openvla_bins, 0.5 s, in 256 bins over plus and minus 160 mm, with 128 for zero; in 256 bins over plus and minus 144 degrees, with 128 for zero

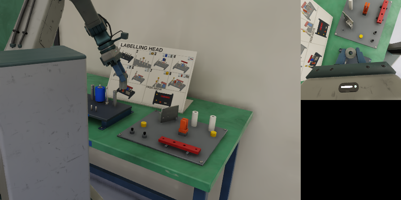R -108 -93 1112, 45 85 27, -11 35 -93, 31. Base. Camera 497, 5 -93 -36

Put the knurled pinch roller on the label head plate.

75 110 169 127 142 134 49 128 128 128
